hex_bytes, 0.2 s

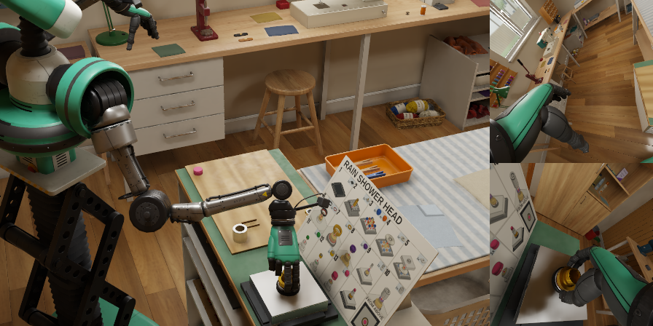R 108 1101 1133, -1 100 0, 4 0 -100, 51, tips 15 12 125, 24 78 126, 6 77 126, -10 42 56, -22 42 51. L -328 784 1881, 0 100 0, -61 0 -80, 96, tips 15 12 123, 21 -106 124, 4 -106 125, -13 -107 122, -28 -104 102. Base. Camera 1189, 0 56 83, 100 0 0

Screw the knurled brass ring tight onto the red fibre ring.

8047FB7FF81680151163D7FD7FC8008008437FF8008388018017E78278047E4821800800800800800800000800800800800800800800800800800800800800800800800800800
